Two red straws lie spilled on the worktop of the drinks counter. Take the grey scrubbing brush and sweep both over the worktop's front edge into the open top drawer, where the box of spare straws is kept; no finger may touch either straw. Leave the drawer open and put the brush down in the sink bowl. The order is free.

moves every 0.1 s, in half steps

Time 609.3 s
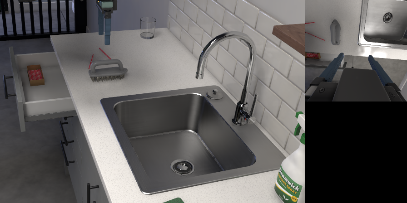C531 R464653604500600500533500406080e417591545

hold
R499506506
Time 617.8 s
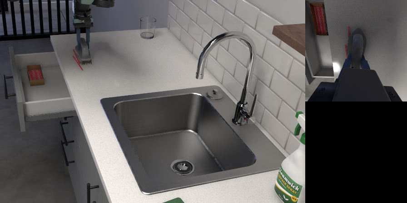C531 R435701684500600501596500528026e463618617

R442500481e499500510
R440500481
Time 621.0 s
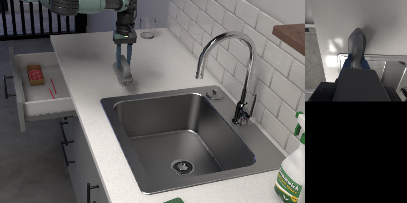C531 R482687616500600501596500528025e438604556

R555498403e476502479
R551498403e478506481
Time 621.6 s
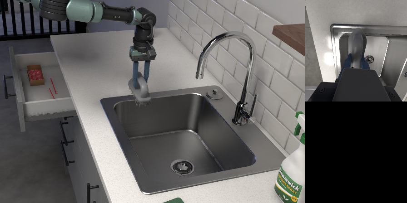C531 R500688581500600501596500528025e433607551

R531560425e508540503
R522584444e511552509
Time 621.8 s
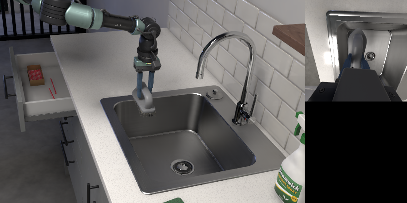C531 R503694572500600501596500528025e434611552

R513598469e513560513
R506606487e512560517
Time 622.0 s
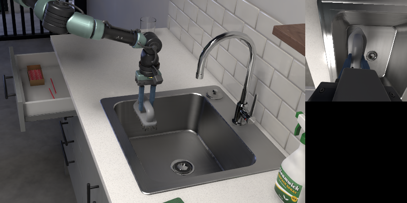C531 R505702569499600501596500528025e435618553

R502610498e515562524
R502606502e513562528
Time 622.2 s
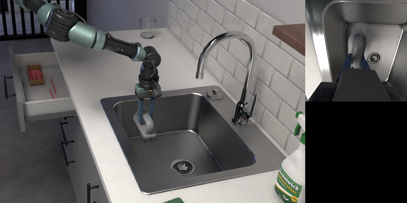C531 R505717568500600501596500528025e437625556

R500600502e511560529
R500590500e512554534
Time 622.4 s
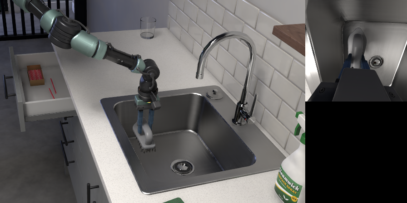C531 R505729568500600501596500528025e438632559

R500564500
R500538502
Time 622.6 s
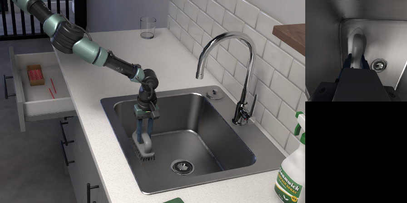C531 R505737568500600500596500528025e439636563

R500516500
R500504500
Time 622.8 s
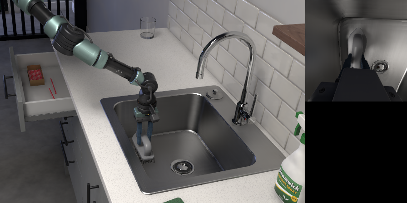C531 R505739568500600500596500528025e440638564

hold
hold
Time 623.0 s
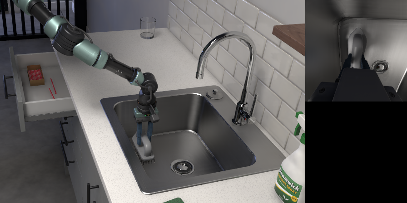C531 R505739568500600500596500528025e440638564

R500510500
R500522500
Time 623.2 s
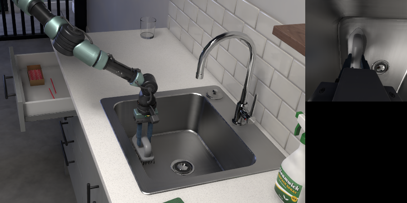C531 R505741568500600500596500528025e440639565

R500528502
R500526500
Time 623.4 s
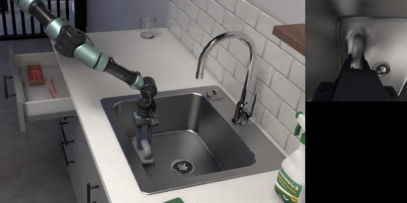C531 R505744568500600500596500528025e440641567

R500516500
hold
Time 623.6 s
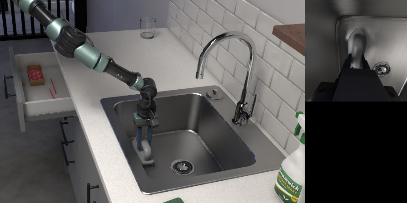C531 R505744568500600500596500528025e441642568

hold
R498504502500500500530
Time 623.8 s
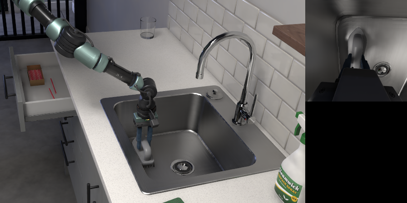C531 R505744568500600500596500528026e441642567

R498502502
R500498500
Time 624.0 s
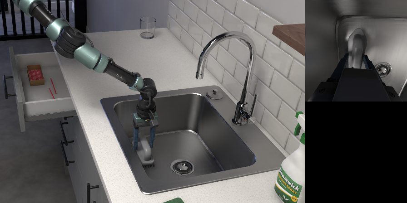C531 R505744568500600501596500528054e440642567

R500494498500500500532
R500484500
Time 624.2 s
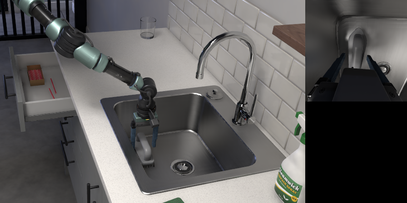C531 R505743568500600501596500528076e440642567

R500470500
R500442500
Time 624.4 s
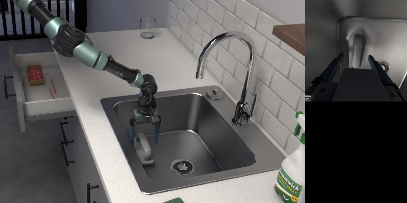C531 R505739568500600500596500528080e440640565

R500414500e489440458
R498398500e489430458
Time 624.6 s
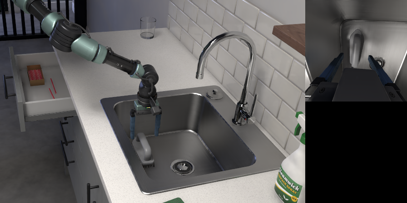C531 R505731568501600500596499528080e438633560

R494392497e484432462
R488390497e476434463
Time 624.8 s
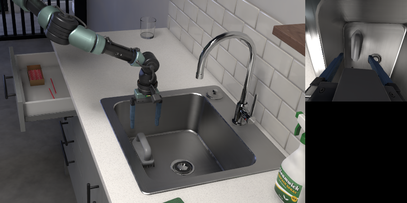C531 R505716568501600500596499528080e436626556

R481392494e474432467
R475398491
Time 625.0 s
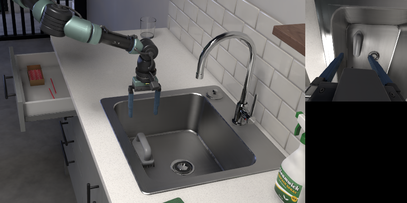C531 R502704567501600500596499528080e433618552

R473412491
R479438494
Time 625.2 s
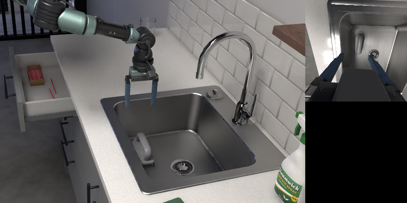C531 R500697566501600500596499528080e429612549

R488462497
R494482499
